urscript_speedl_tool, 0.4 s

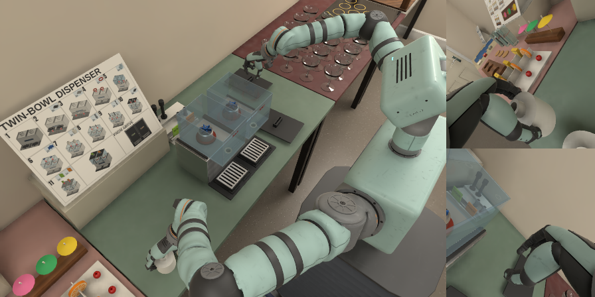R 116 765 970, 0 100 0, -79 -1 61, 19, tips 13 18 104, 12 61 105, 6 37 62. L -163 903 315, 0 100 0, 82 0 58, 54, tips 13 -7 105, 20 -74 106, 6 -74 105. Base. Camera 1807, 1 78 62, 100 -1 0

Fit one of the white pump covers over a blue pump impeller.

speedl(in_tool([0.000, 0.000, 0.000, 0.00, 0.00, 0.00]), a=5) # right
rq_move(196) # right
set_thumb([0.000, 0.000, 0.000]) # right
set_index([0.000, 0.000, 0.000]) # right
set_middle([0.000, 0.000, 0.000]) # right
speedl(in_tool([0.088, 0.077, -0.189, 0.00, 0.00, 0.25]), a=5) # left
rq_move(130) # left
set_thumb([0.000, 0.000, 0.000]) # left
set_index([0.000, 0.000, 0.000]) # left
set_middle([0.000, 0.000, 0.000]) # left
set_base([0.000, 0.000, 0.000])
